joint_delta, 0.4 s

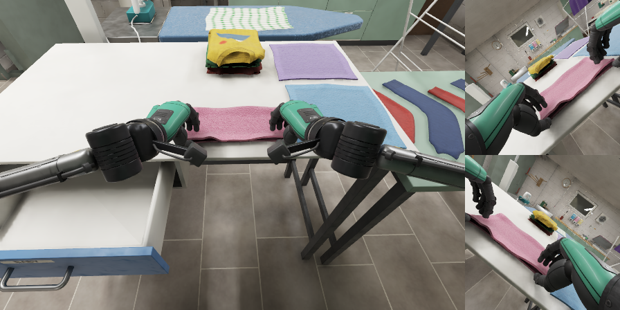R joints 66 61 -75 131 14 -57 75, 506 -105 925, 39 15 -91, 89 19 41, 23, tips 15 28 124, 21 65 125, 4 66 125, -13 66 122, -27 68 109. L joints 60 58 -70 132 12 -62 72, 501 93 927, 40 -15 -91, -89 18 -42, 22, tips 15 -28 125, 21 -65 125, 4 -65 125, -13 -66 122, -27 -68 110. Torso joints 235. Base. Head 0 42. Camera 141 0 1282, 65 0 -76, 0 -100 0

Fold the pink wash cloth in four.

R496515502538519472498501t500500500i500499500m500500500r500500500l500499500 L494513503537519470500500t500500500i500500500m500499500l500500500
